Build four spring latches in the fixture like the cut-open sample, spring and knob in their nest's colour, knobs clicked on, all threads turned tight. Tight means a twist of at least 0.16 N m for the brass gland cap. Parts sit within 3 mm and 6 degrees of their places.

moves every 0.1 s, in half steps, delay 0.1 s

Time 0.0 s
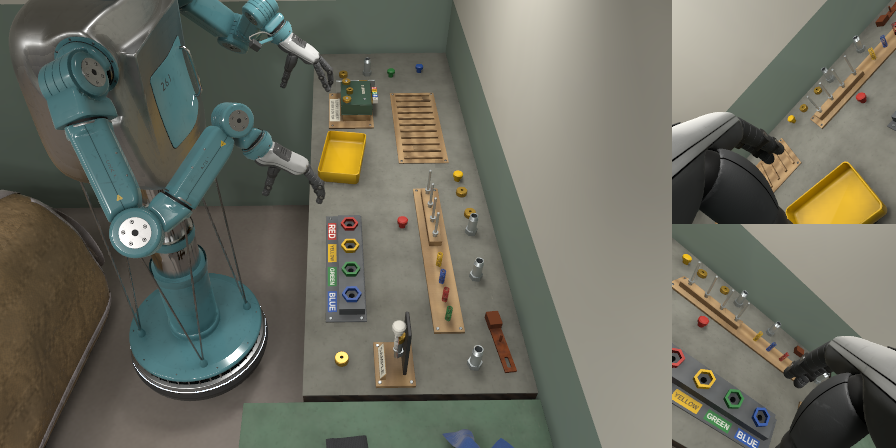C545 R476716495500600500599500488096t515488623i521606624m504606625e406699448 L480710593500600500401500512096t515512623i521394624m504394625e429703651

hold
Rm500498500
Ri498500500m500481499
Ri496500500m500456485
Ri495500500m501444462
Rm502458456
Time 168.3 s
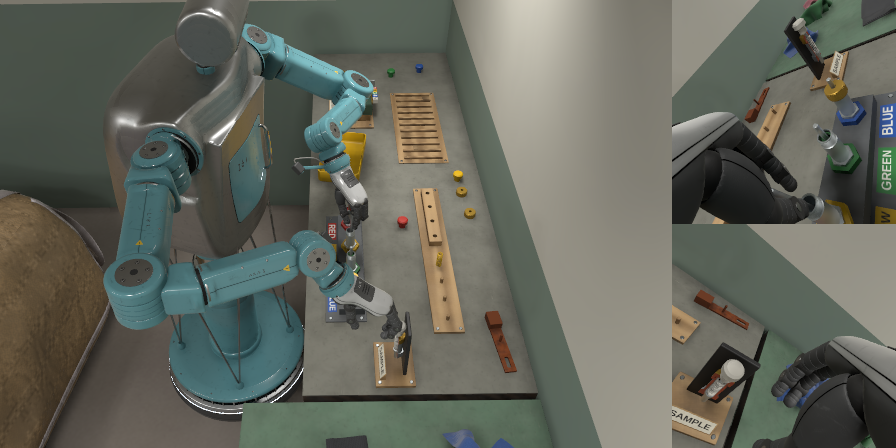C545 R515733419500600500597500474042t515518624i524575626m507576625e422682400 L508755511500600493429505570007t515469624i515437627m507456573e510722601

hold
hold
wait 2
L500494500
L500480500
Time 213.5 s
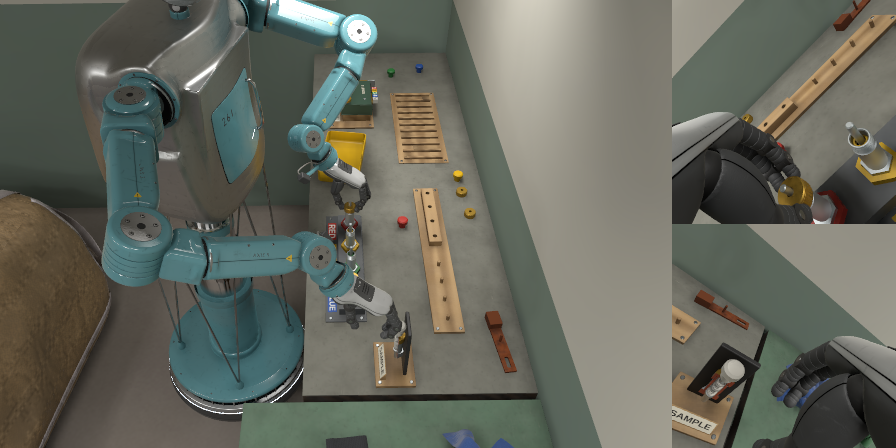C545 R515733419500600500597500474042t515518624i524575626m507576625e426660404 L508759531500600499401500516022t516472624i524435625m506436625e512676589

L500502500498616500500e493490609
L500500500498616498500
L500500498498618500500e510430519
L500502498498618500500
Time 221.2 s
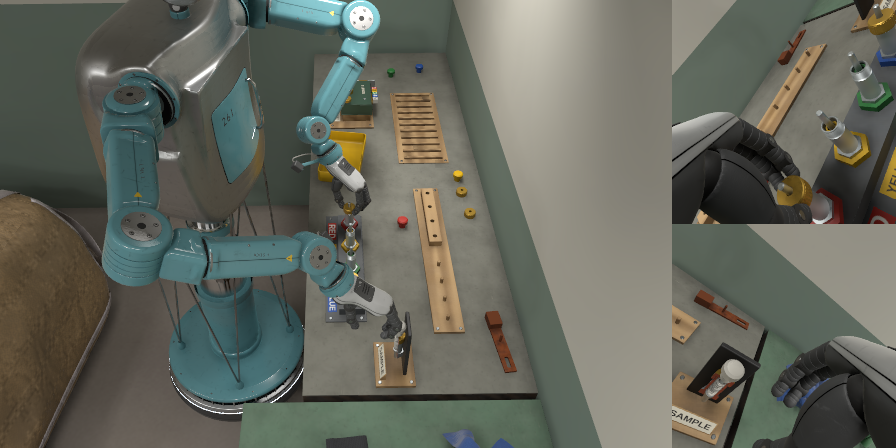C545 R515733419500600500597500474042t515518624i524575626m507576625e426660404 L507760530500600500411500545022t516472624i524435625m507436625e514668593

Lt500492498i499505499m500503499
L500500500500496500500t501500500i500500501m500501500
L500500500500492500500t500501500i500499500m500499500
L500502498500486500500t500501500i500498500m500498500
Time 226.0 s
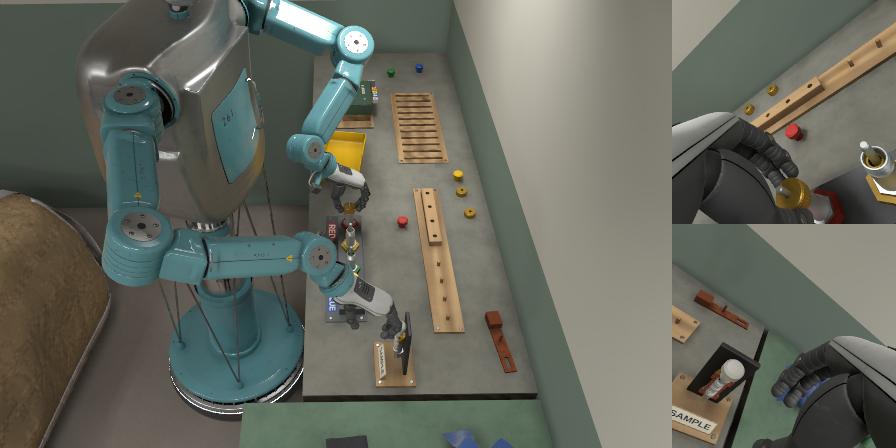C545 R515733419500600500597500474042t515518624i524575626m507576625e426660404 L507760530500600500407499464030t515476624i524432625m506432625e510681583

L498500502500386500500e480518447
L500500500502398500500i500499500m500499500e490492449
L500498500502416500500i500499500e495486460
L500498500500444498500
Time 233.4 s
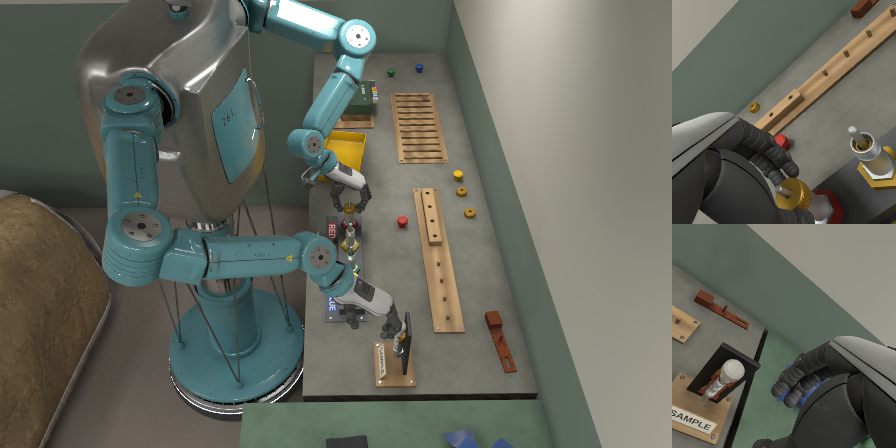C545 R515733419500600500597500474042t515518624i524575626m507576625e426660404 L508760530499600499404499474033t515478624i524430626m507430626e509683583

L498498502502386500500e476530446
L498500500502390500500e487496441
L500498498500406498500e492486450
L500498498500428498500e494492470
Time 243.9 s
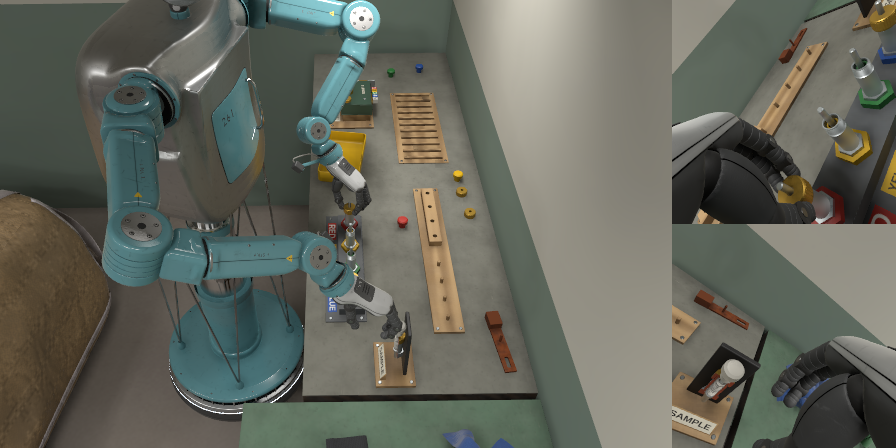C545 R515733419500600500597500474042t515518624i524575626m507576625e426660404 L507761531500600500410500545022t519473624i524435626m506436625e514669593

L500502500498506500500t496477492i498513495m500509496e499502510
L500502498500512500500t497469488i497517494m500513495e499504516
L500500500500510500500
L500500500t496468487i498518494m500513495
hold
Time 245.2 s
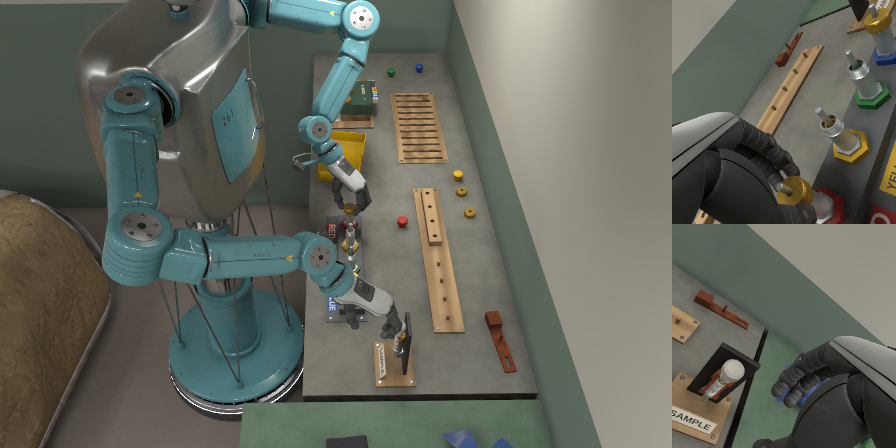C545 R515733419500600500597500474042t515518624i524575626m507576625e426660404 L507761531500600500412500548026t519474624i524433626m506434625e513670595

L500482500t498508500i500492500m500491500
L502460502t497507500m501490500
L504436504m501493500
L511420509500498500500t498502500
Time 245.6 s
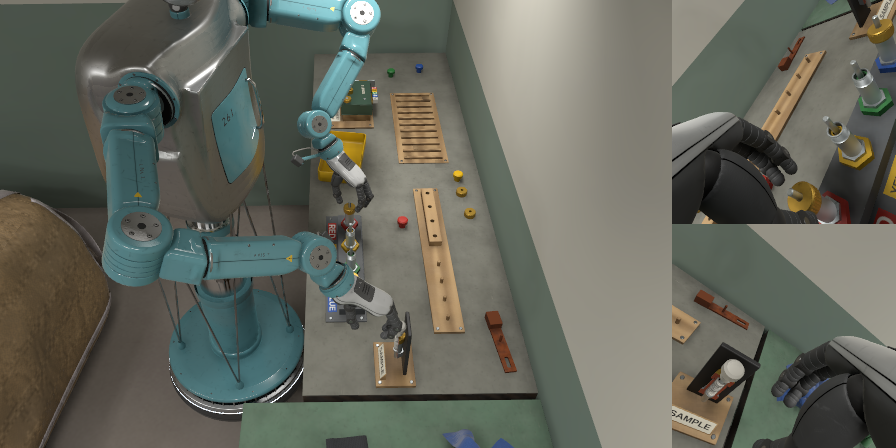C545 R515733419500600500597500474042t515518624i524575626m507576625e426660404 L508755531500600500412500548040t517481624i524426626m506425625e514667596

L526416522500494500500
L543420537500490500500t499500500
L558432550500486500500e488452577
L565442555500484502500e481466586
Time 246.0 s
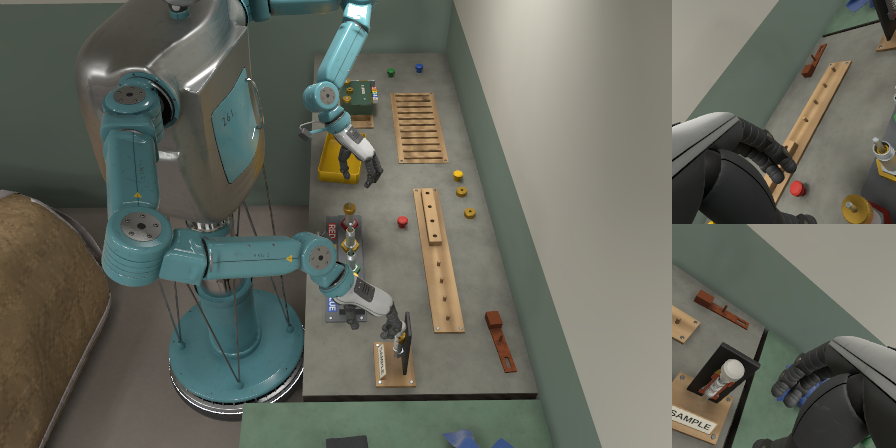C545 R515733419500600500597500474042t515518624i524575626m507576625e426660404 L514738536500600499410501544042t516482624i524425626m507424625e514654604

L569452561502484502500e476468580
L573454560500484500500
L569462561500484500500e473484564
L565468557500486500500e472494558
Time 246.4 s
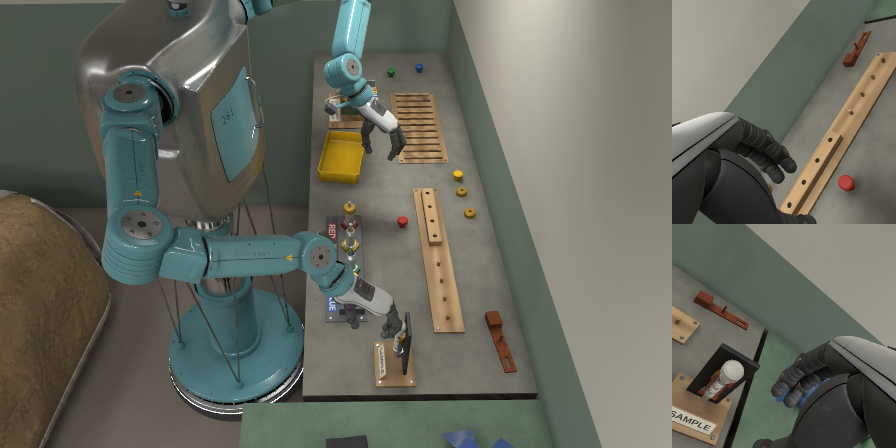C545 R515733419500600500597500474042t515518624i524575626m507576625e426659404 L528728549500600499406500533042t515482624i524425626m507424625e510646620

L550476544502488500500e479498544
L536480529500492498500e488492523
L517494517
hold
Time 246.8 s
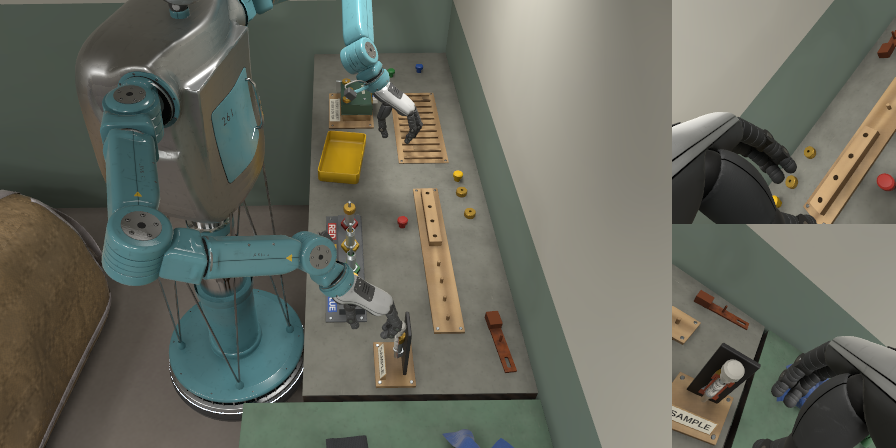C545 R515733419500600500597500474042t515518624i524575626m507576625e426660404 L538724557500600499403500526042t515482624i524425626m507424625e505645630

hold
hold
hold
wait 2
Le497526510
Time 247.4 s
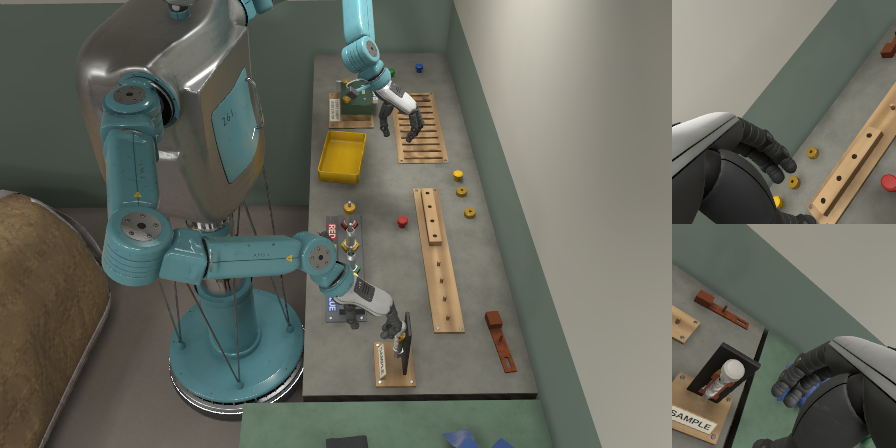C545 R515733419500600500597500474042t515518624i524575626m507576625e426660404 L538723557500600499403500526042t515482624i524425626m507424625e505645630

Le493550519
Le491560519
Le489560517
Le489562513
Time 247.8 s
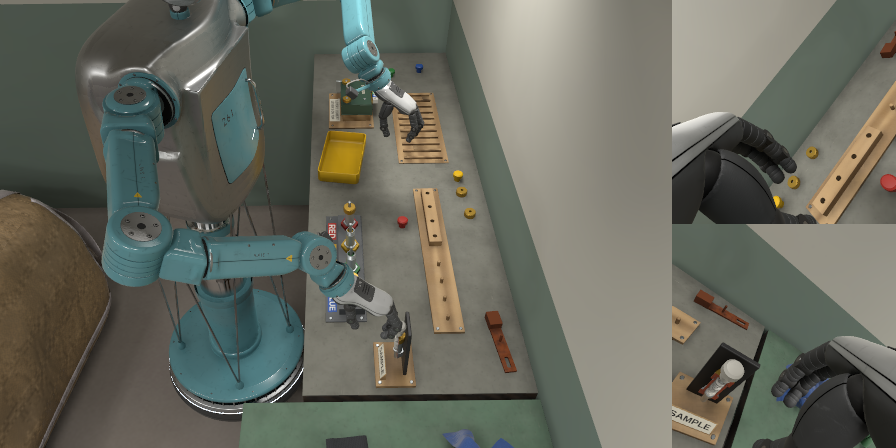C545 R515733419500600500597500474042t515518624i524575626m507576625e426660404 L538723557500600499403500526042t515482624i524425626m507424625e504653633

Le489562509
Le487560507
Le482572505
Le482570501
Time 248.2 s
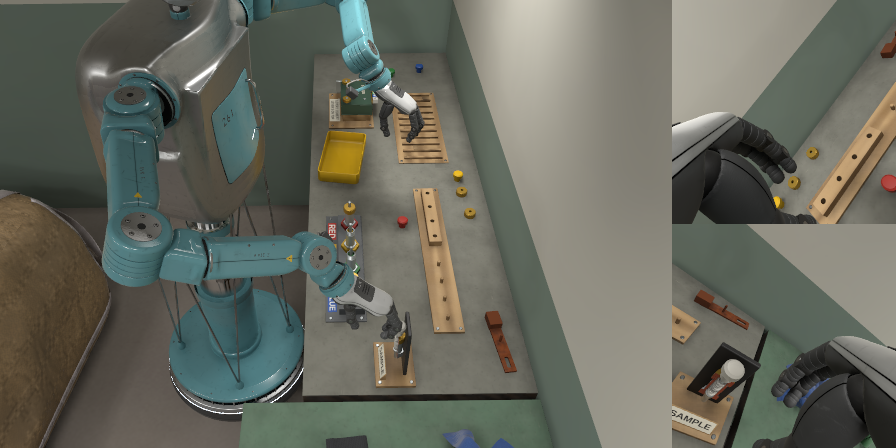C545 R515733419500600500597500474042t515518624i524575626m507576625e426660404 L538723557500600499403500526042t515482624i524425626m507424625e502664636

Le484558497
Le483558493
Le481558493
Le481560487
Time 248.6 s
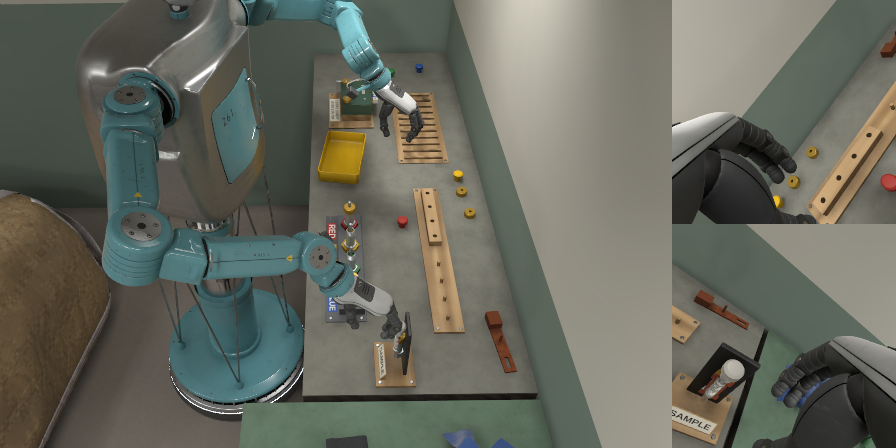C545 R515733419500600500597500474042t515518624i524575626m507576625e426660404 L538723557500600500403500526042t515482624i524425626m507424625e498677636

Le479562484
Le476564478
Le476562474
L500500500502498500500
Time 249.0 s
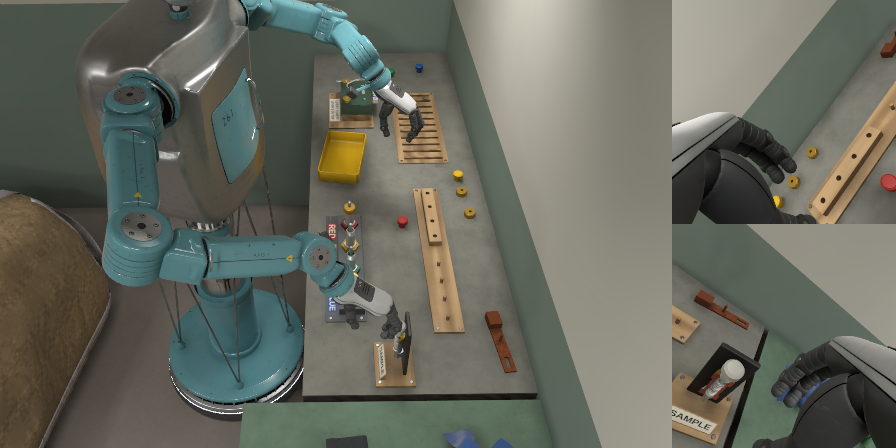C545 R515733419500600500597500474042t515518624i524575626m507576625e426660404 L538723557500600499403500526042t515482624i524425626m507424625e493690633

Le493518491
hold
hold
hold
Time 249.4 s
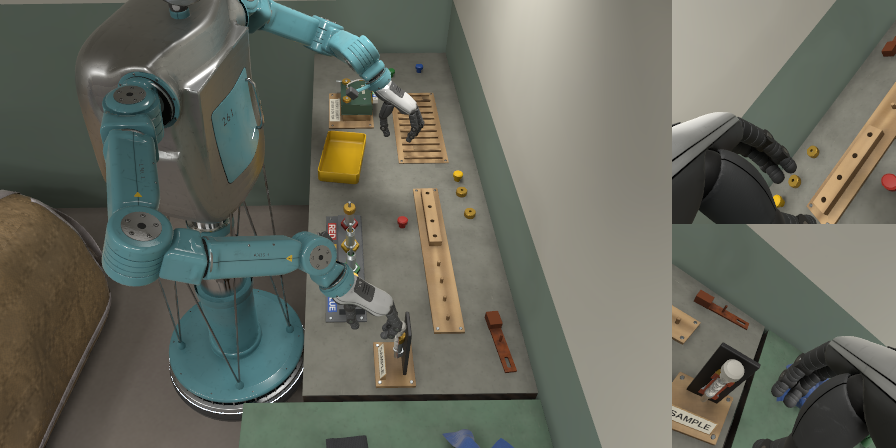C545 R515733419500600500597500474042t515518624i524575626m507576625e426660404 L538723557500600500403500525042t515482624i524425626m507424625e491695630

L510484471483510491500
L520468442465520483500
L519456430456524479500
L515450433456522479500
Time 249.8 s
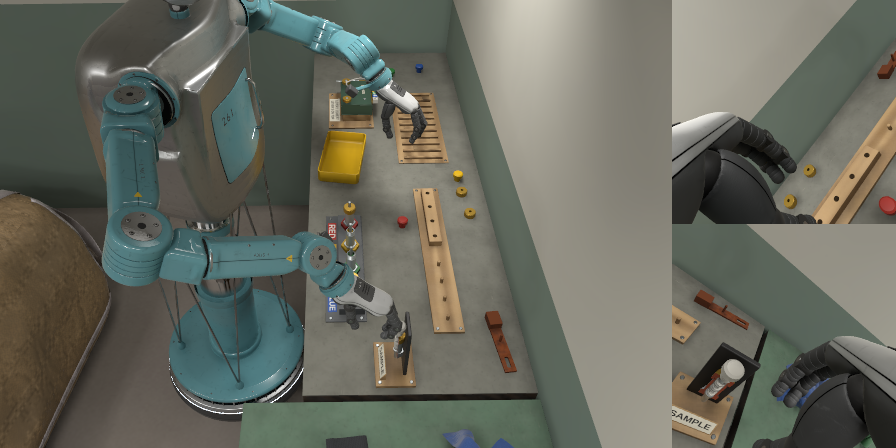C545 R515733419500600500597500474042t515518624i524575626m507576625e426660404 L540720551505599488405509531042t515482624i524425626m507424625e491696631

L511442435456522477500
L507436439456522477500
L500430448458522477500
L496426454458522475500
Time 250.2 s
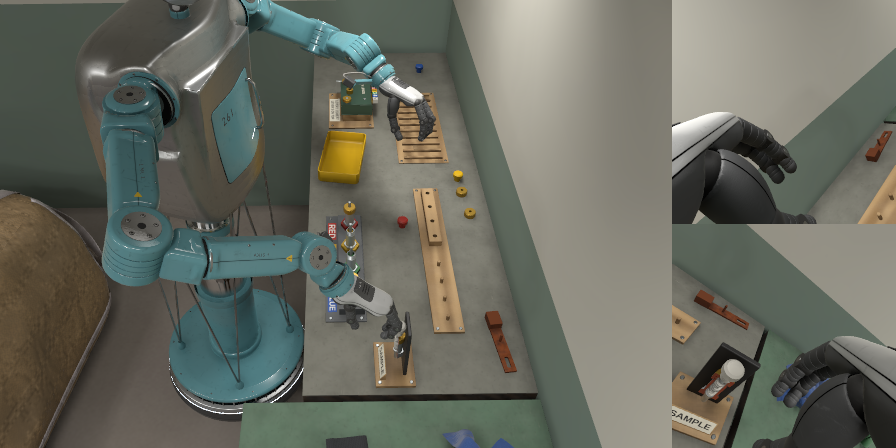C545 R515733419500600500597500474042t515518624i524575626m507576625e426660404 L543708536515589457414534539042t515482624i524425626m507424625e489698631

L491422461456522475500
L485420465456524477500
L480416473458524475500
L476416480458522475500
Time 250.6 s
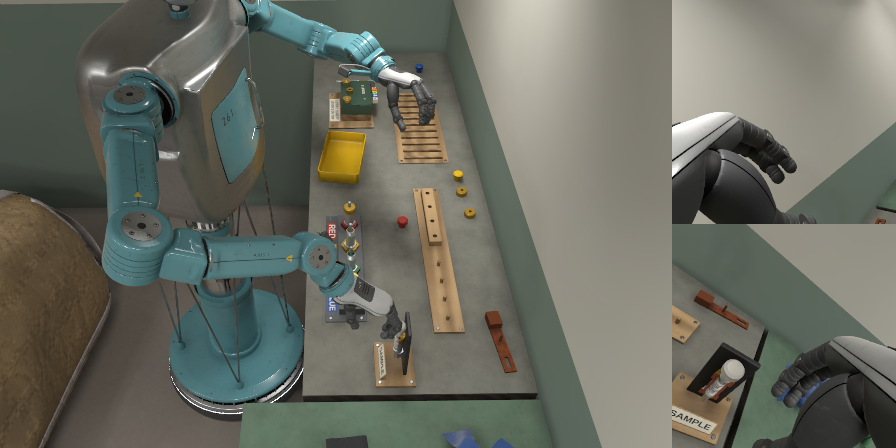C545 R515733419500600500597500474042t515518624i524575626m507576625e426660404 L541691527520569430429559538042t515482624i524425626m507424625e487699632

L471416488458522475500
L467416495458522475500
L462418503458522473500
L457420511458522473500
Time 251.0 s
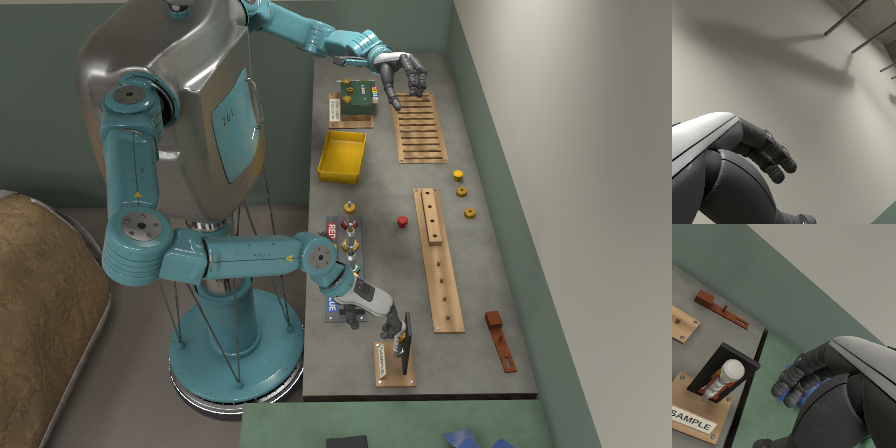C545 R515733419500600500597500474042t515518624i524575626m507576625e426660404 L536673523517542411447580527042t515482624i524425626m507424625e486698634

L453422520460524473500
L450424526460524473500
L449428534460522473500
L445434540460522473500
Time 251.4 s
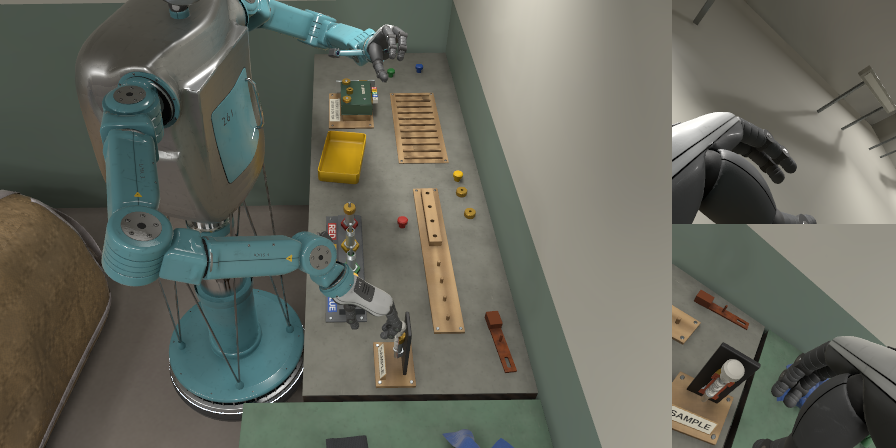C545 R515733419500600500597500474042t515518624i524575626m507576625e426660404 L526655526507512401466594509042t515482624i524425626m507424625e487694637

L441440547460524473500
L446444550460526479500
L472448554463536511500
L500450556465548545500
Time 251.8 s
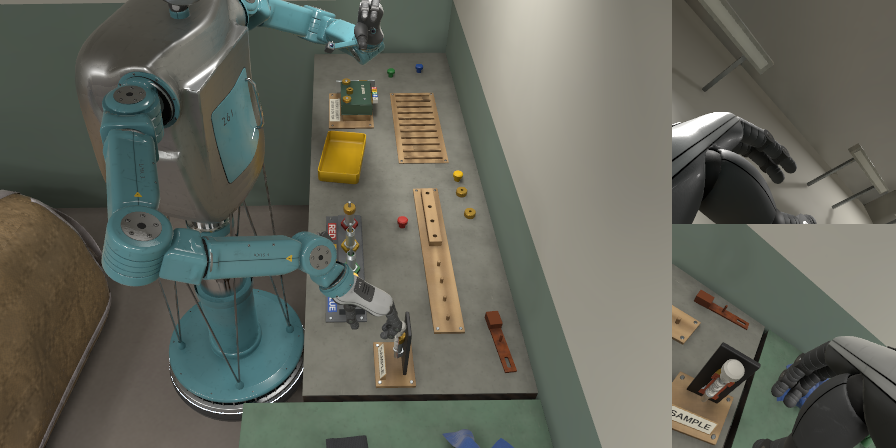C545 R515733419500600500597500474042t515518624i524575626m507576625e426660404 L514641536490484402483597486042t515482624i524425626m507424625e486692640

L523452560465558563500
L531456564463560565500
L541462567461558563500
L548468568459558561500
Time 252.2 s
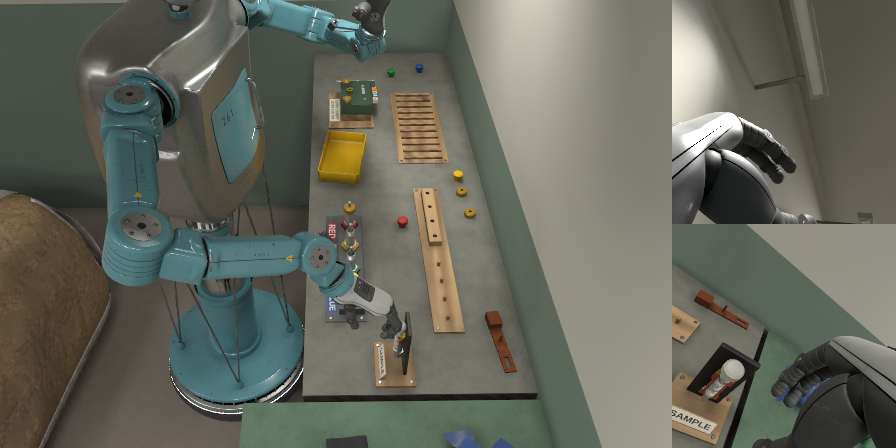C545 R515733419500600500597500474042t515518624i524575626m507576625e426660404 L517629551466448422436574478042t515482624i524425626m507424625e485693640

L554476570454558558500e498506498
L560486570452558556500
L566494569450556554500
L568502569448554554500
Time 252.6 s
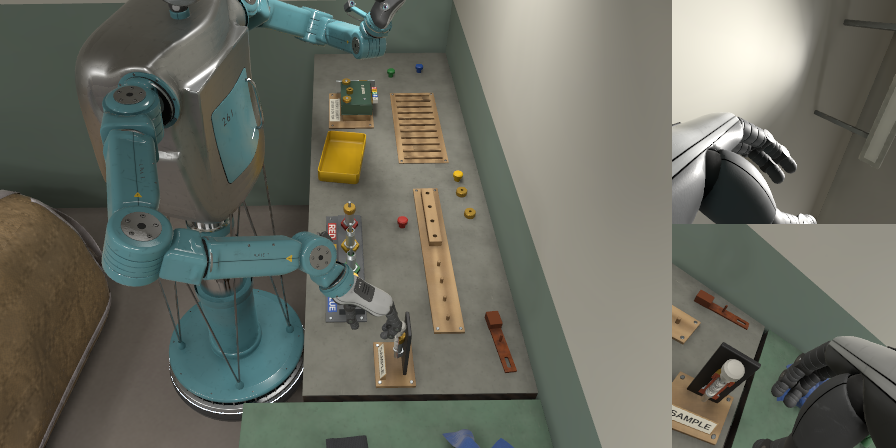C545 R515733419500600500597500474042t515518624i524575626m507576625e426660404 L526623565468418453409541491042t515482624i524425626m507424625e484693640

L569514567446552552500
L571526565444550551500
L573536560439548547500
L573546556437546547500
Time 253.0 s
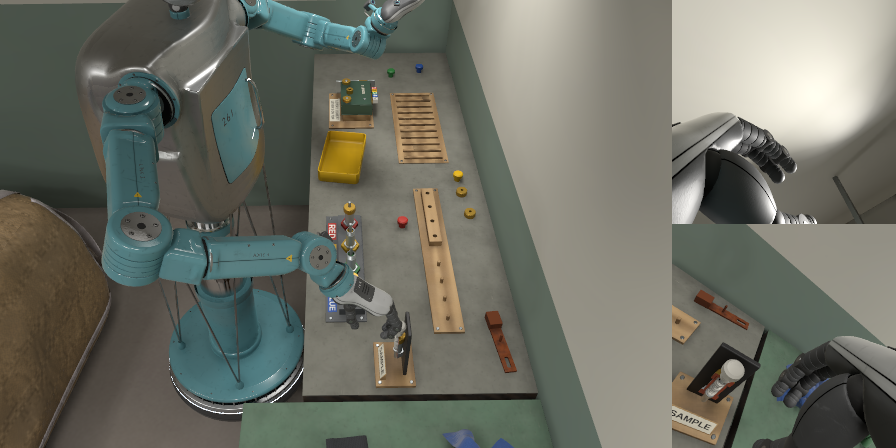C545 R515733419500600500597500474042t515518624i524575626m507576625e426660404 L544626583497400503403503523042t515482624i524425626m507424625e482698639

L570558551435542545500
L566564547433538543500e491518491
L559574541431536544500
L555582534429532544500
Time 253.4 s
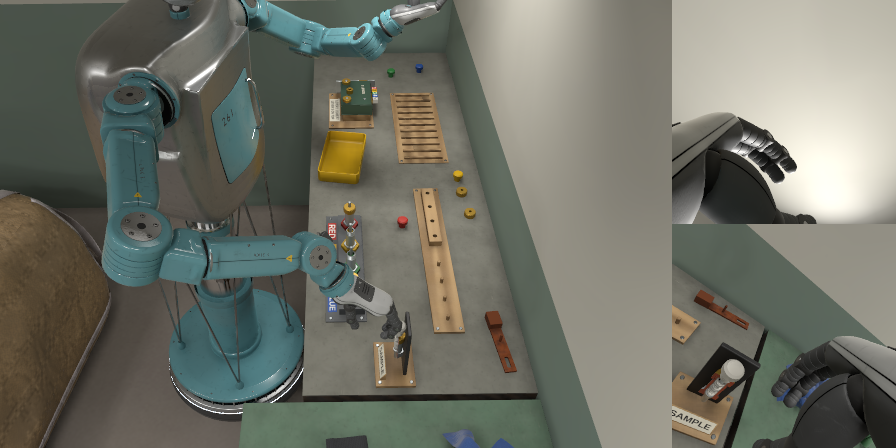C545 R515733419500600500597500474042t515518624i524575626m507576625e426660404 L558637594529412538413492549042t515482624i524425626m507424625e480701637

L546590526427528544500
L540594521427524542500
L531598514427520542500
L525600508427516542500
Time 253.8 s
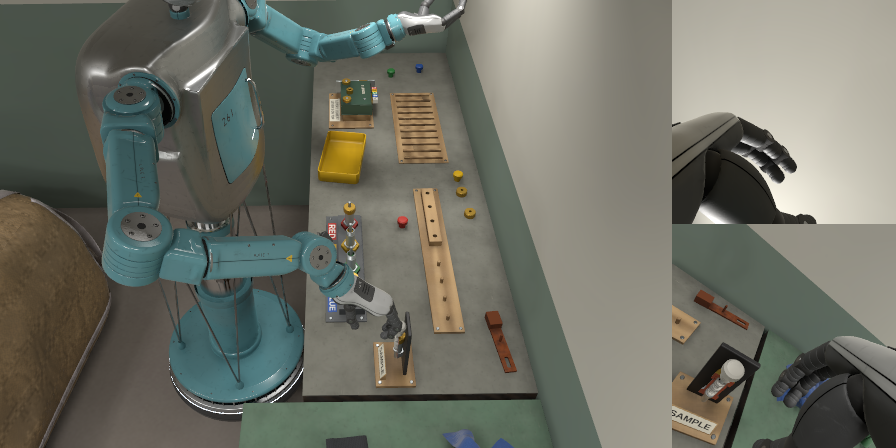C545 R515733419500600500597500474042t515518624i524575626m507576625e426660404 L569657601561454564428499569042t515482624i524425626m507424625e478706633

L512602501427510542500
L504602494427506542500e490522475
L493600487427504544500
L485598483429500544500
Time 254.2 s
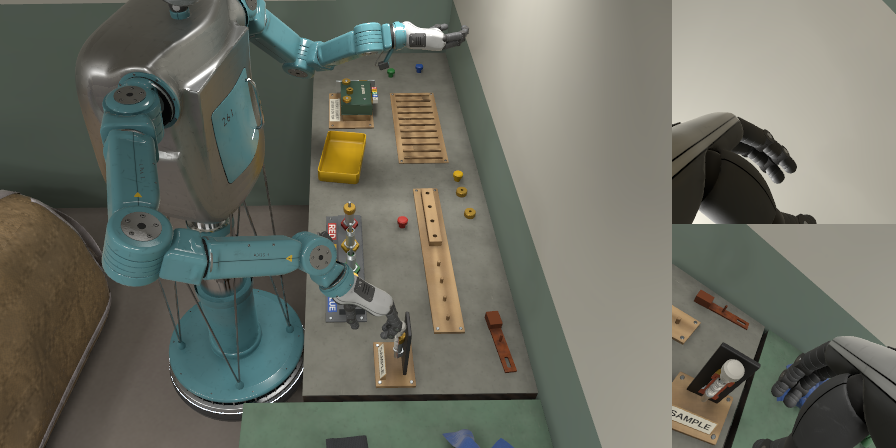C545 R515733419500600500597500474042t515518624i524575626m507576625e426660404 L573683601572517567431518570042t515482624i524425626m507424625e475712627

L474594476429496546500
L468590472432492548500
L459582467435488547500
L451576466438484549500
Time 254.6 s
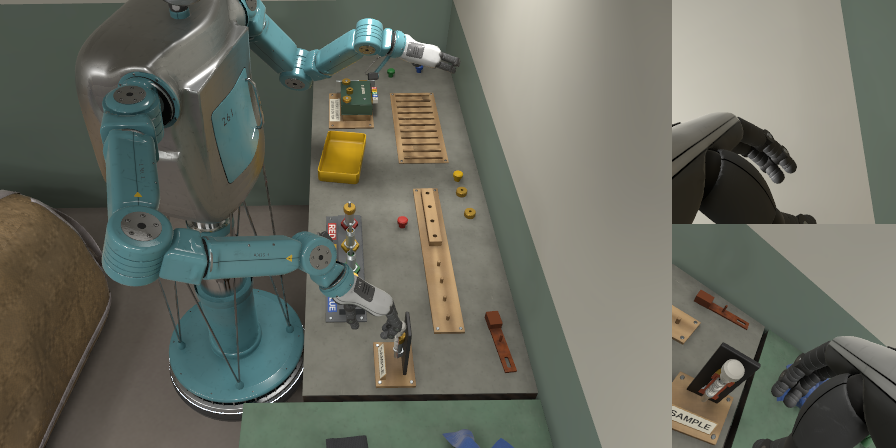C545 R515733419500600500597500474042t515518624i524575626m507576625e426660404 L568702596559563550423525559042t515482624i524425626m507424625e473716621

L443568462440480551500
L437560461444478553500
L433550459448478552500
L433540461452478550500e497510458
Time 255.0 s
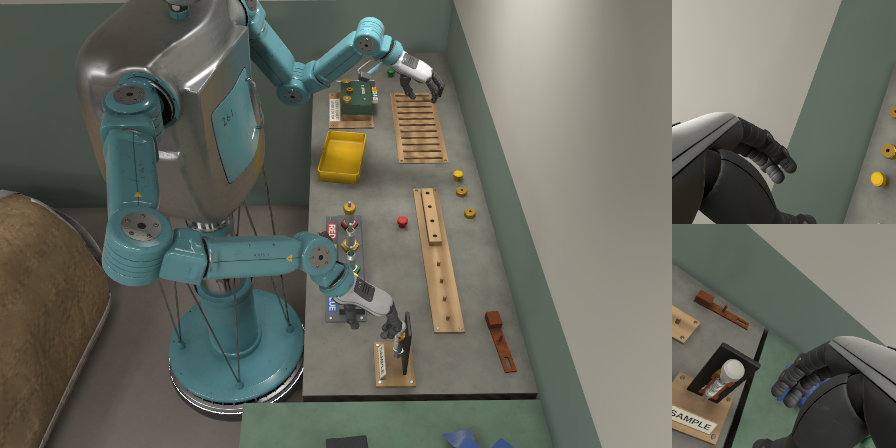C545 R515733419500600500597500474042t515518624i524575626m507576625e426660404 L555718587525595521409516538042t515482624i524425626m507424625e471721610

L456524475471484534500e498504478
Le502500494
hold
hold
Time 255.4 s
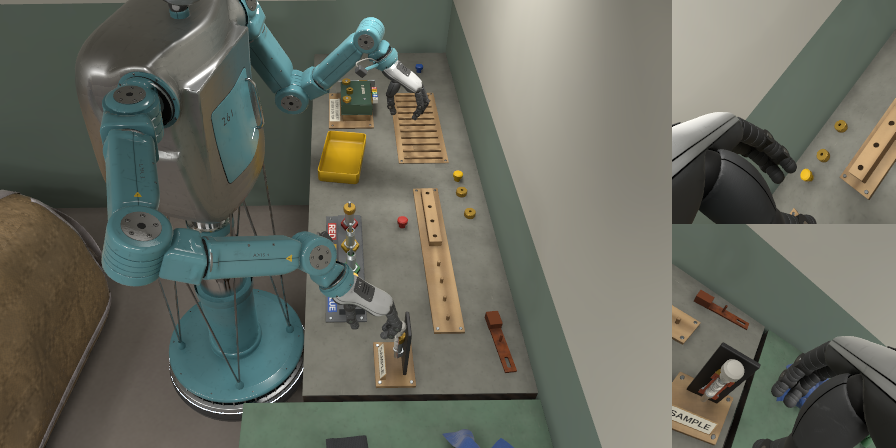C545 R515733419500600500597500474042t515518624i524575626m507576625e426660404 L544723581500600500403500526042t515482624i524425626m507424625e470722604

hold
L500500500 B500500499
B501497490
B503492473
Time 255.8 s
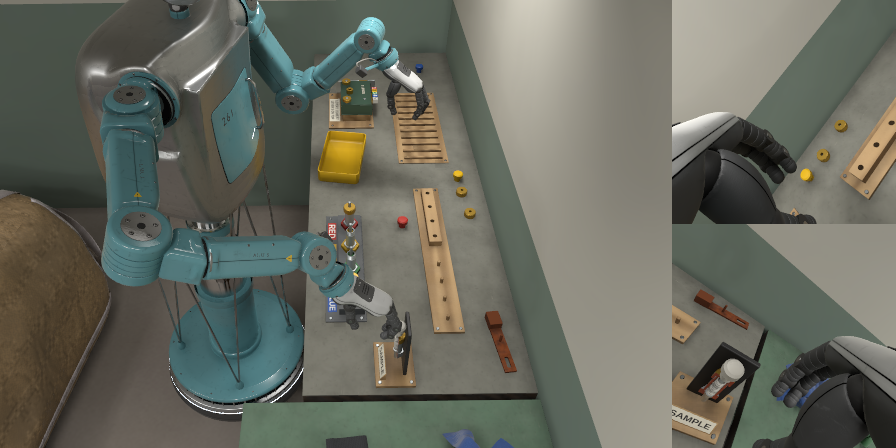C545 R514733418500600500597500474042t515518624i524575626m507576625e426660404 L545724581500600500403500526042t515482624i524425626m507424625e471722604

B505487456
B506483444
B506482439
B506483442
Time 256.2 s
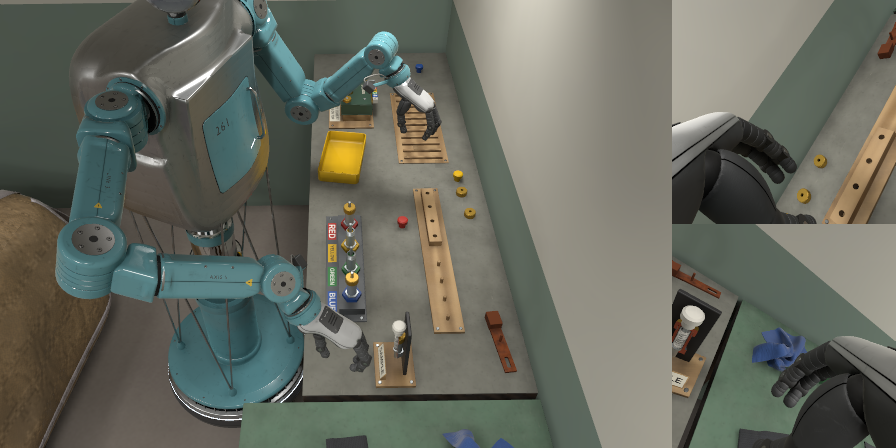C545 R497733399500600500592500461042t515518624i524575626m507576625e410660398 L550724556500600500408500539042t515482624i524425626m507424625e478722592

B505486452
B503491468
B501496486
L500500504498500500500
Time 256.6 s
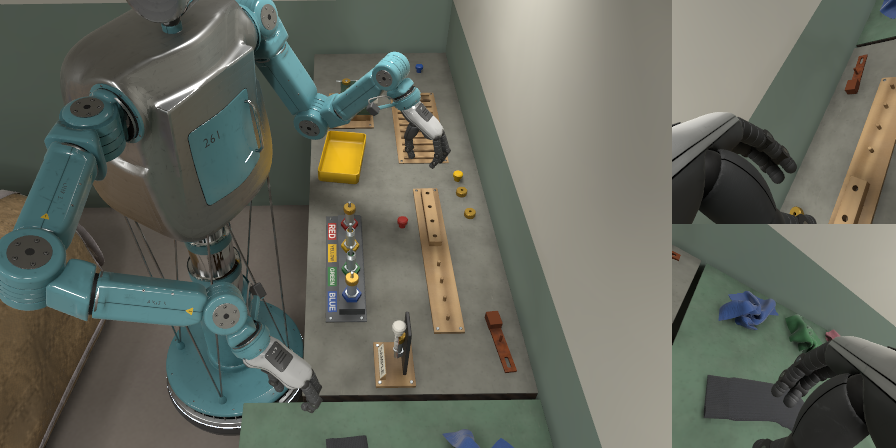C545 R479734384500600500586500449042t515518624i524575626m507576625e389660394 L551723532500600501414500551042t515482624i524425626m507424625e486722575

hold
hold
hold
hold
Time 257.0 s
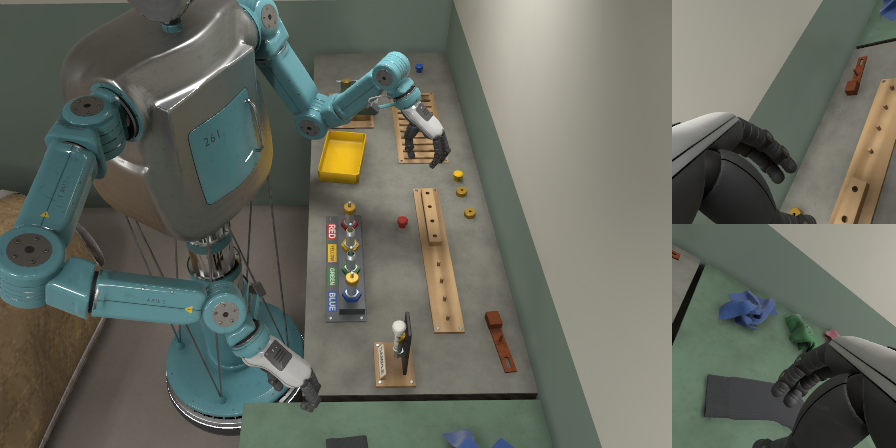C545 R479733384500600500586500450042t515518624i524575626m507576625e390660394 L551723533500600500414500550042t515482624i524425626m507424625e486722575

hold
L513516513500494500500t500501500i500498500m500499500
L526534524500488500500
L543554539500482500500
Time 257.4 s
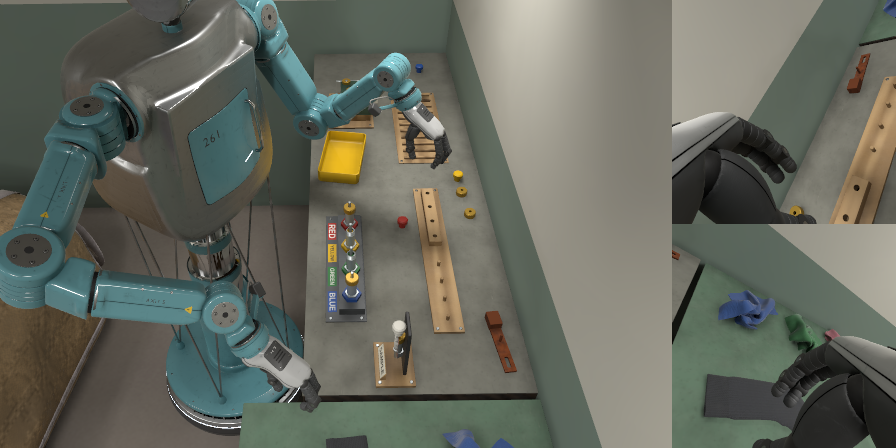C545 R479733384500600500586500450042t515518624i524575626m507576625e389660394 L553725535500600500412500548043t515482624i524424626m507424625e486722576

L554566550500478500500t500501500
L561576557500476500500
L563578559500474498500
L563580559500474498500
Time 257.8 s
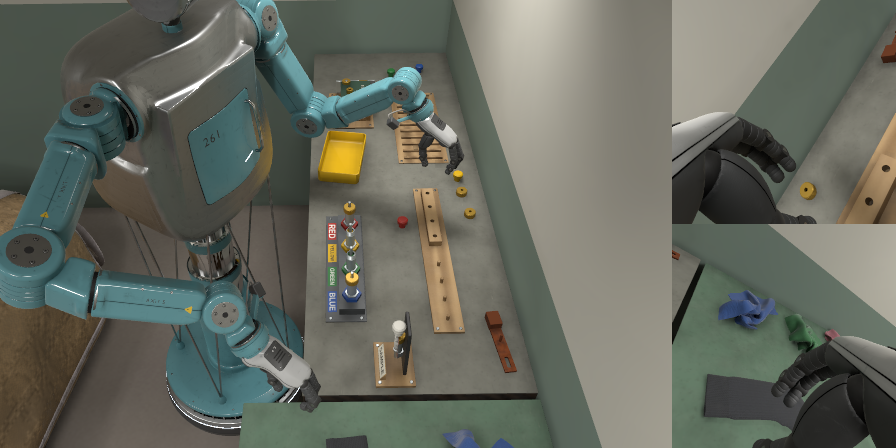C545 R479733384500600500586500450042t515518624i524575626m507576625e389660394 L564739545499600500406499534045t515483624i524423626m507423625e483723579

L563578559502474498500
L563578559500474500500
L563580557500474498500
L559580556500474498500
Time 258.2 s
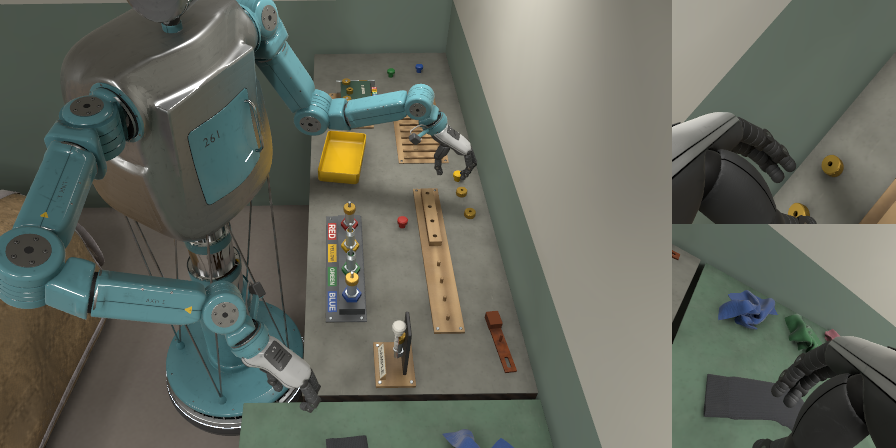C545 R479733384500600500586500450042t515518624i524575626m507576625e389660394 L577756557499600499401499516045t515483624i524423626m507423625e485722580

L554576550502476498500
L539564537502484498500
L524548522500490498500
L511526509
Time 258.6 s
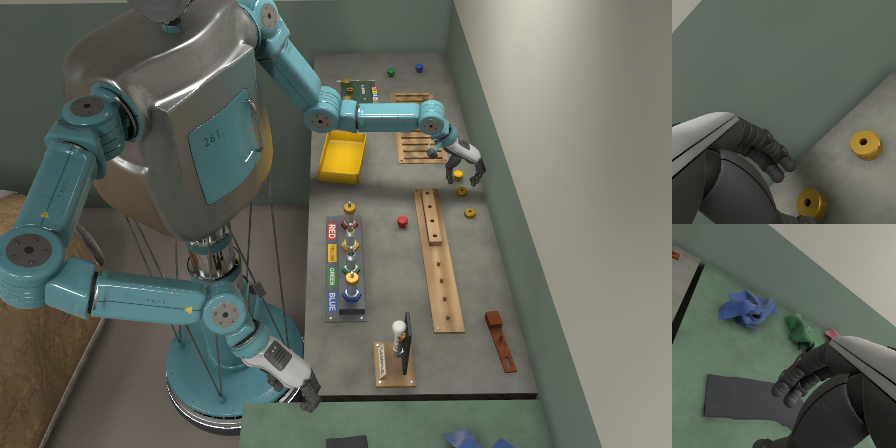C545 R479733384500600500586500450042t515518624i524575626m507576625e389660394 L587771566500600500400500502045t515483624i524423626m507423625e491720579

L504508502
hold
hold
L502514500t500495500i500506500m500505500
L502528500
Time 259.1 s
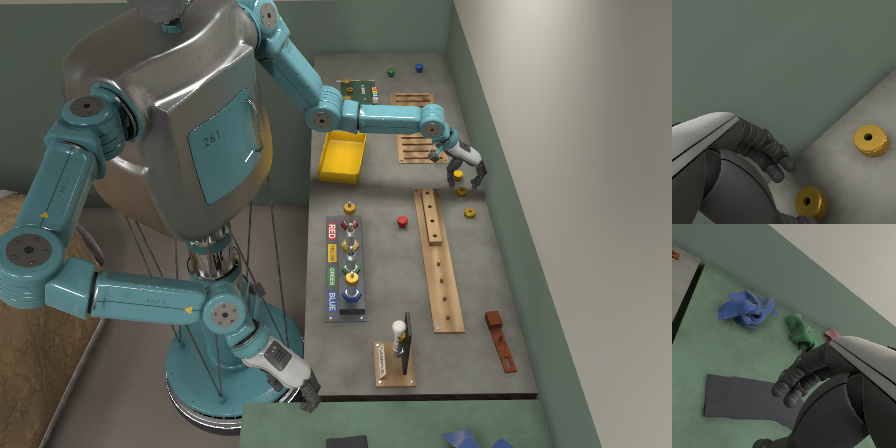C545 R479733384500600500586500450042t515518624i524575626m507576625e389660394 L588773567501600500400501500045t515483624i524423626m507423625e492719578

L502536500t500495500i500506500m500505500
L500532500t500496500i500506500m500505500
L500520500t500496500i500506500m500505500
Lt500496500i500506500m500505500
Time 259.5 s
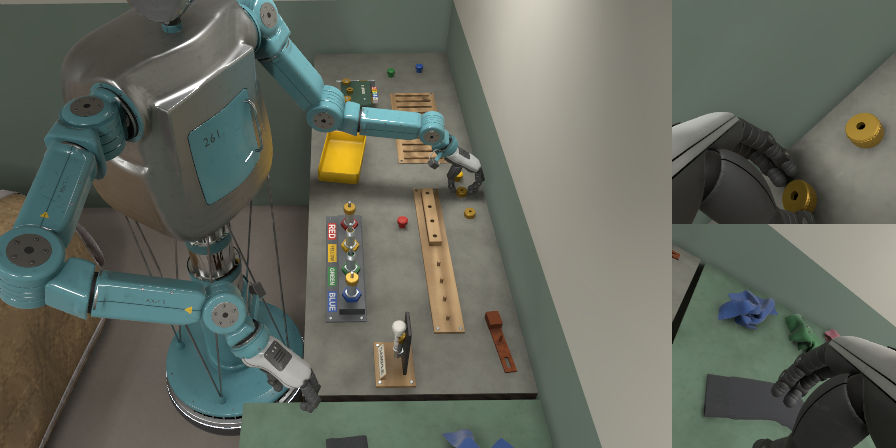C545 R479733384500600500586500450042t515518624i524575626m507576625e389660394 L588779567500600500400500500033t515478624i524430626m507429625e493718578

Lt500496500i500506500m500505500
Lt500496500i500506500m500505500
Lt500501500i500501500m500505500
Lt500496499i499503499m500501499
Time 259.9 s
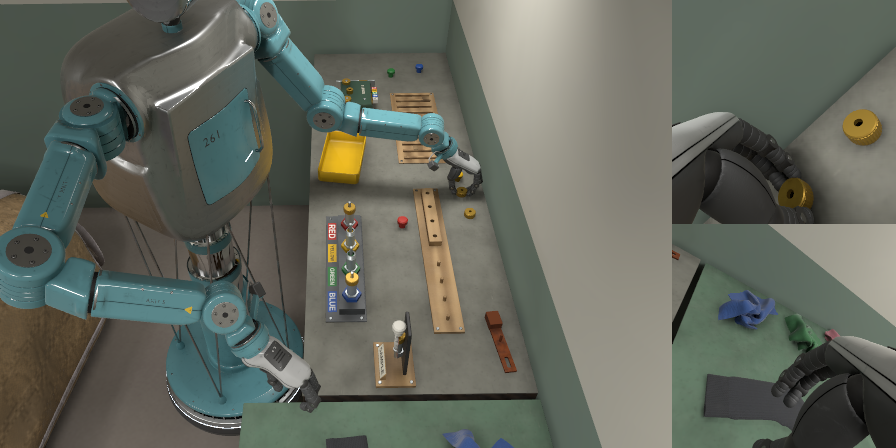C545 R479733384500600500586500450042t515518624i524575626m507576625e389660394 L588780567501600500400501500025t515475625i524436626m507435625e493718577

Lt501490498i499504499m500502499
Lt501487497i499505498m500502498
Lt501490498
L498488498t501490498i499506498m500504499
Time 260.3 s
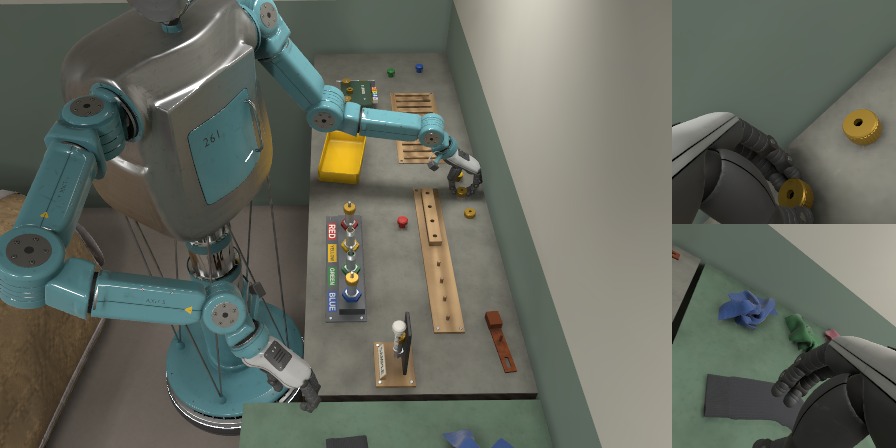C545 R479733384500600500586500450042t515518624i524575626m507576625e389660394 L588780567500600500400500500023t515474624i524437626m507435625e493718577

L494468494
L477450484500504500500
L449444464500510502500t501490498
L426446448500514502500t501488497i499507498m499505498
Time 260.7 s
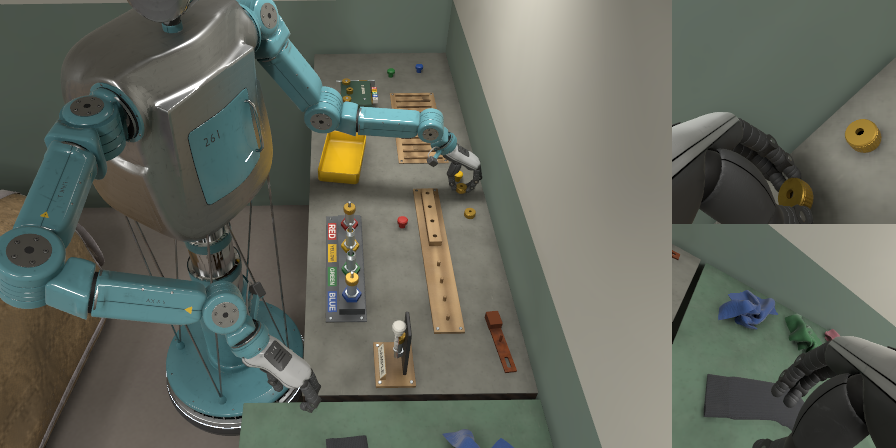C545 R479733384500600500586500450042t515518624i524575626m507576625e389660394 L586774565501600500400501501023t515474624i524437626m507435625e490720578

L415454440500516500500t501487497i499508498m499506498e433528509
L411462437500516500500e437522519
L409468435500518500500e444516528
L406472433500518502500m500505498e450512528
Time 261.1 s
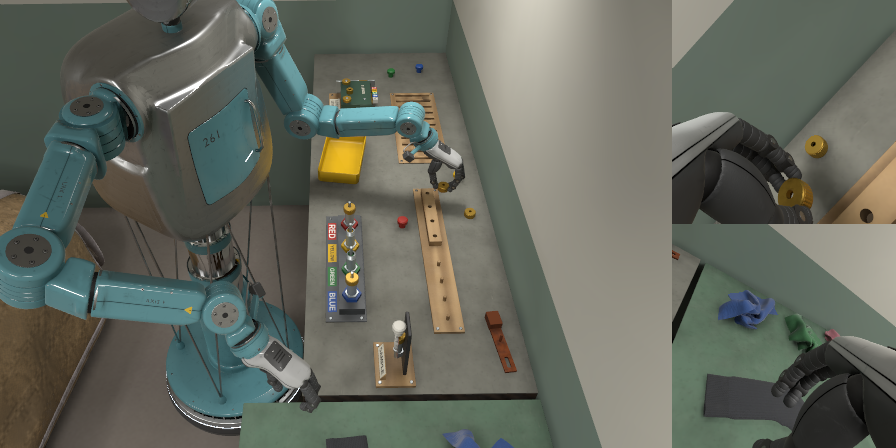C545 R479733384500600500586500450042t515518624i524575626m507576625e389660394 L569764554501600500401501512022t515474624i525437626m506436625e477726580

L406474433500518502500e453510520
L406474433500518502500e462504523
L406474433498518502500e465504519
L406472433498518500500e467504509
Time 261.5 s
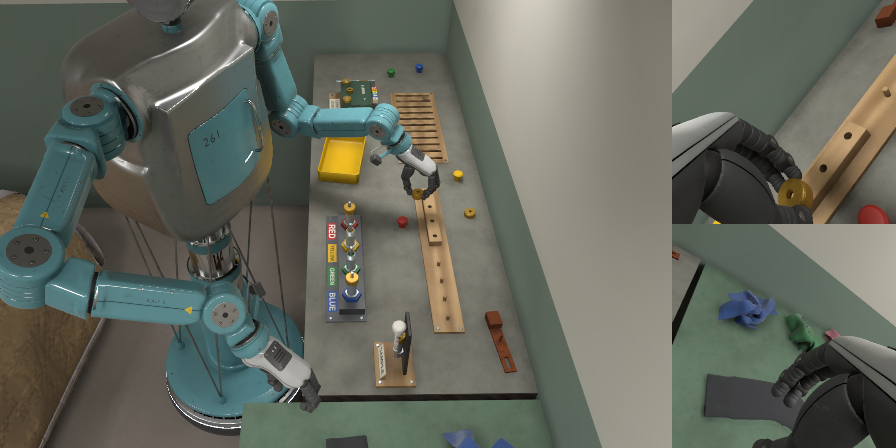C545 R479733384500600500586500450042t515518624i524575626m507576625e389660394 L550758540501600500403500524022t515474624i525437626m506436625e467728585

L406472433500518500500e472504504
L406472433500518502500e480502504
L408474433500518502500e484502497
L411474435500518502500e496500498
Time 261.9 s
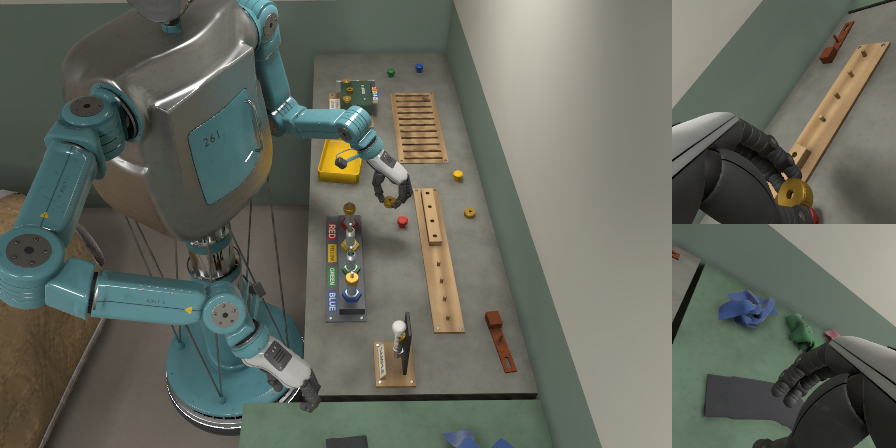C545 R479733384500600500586500450042t515518624i524575626m507576625e389660394 L530752527501600500407501537022t515474624i525437626m506436625e461728586

L411474437500516500500e495502490
L424476446498514500500e497504486
L443482458498512502500e507502491
L466490475500508502500e516498499
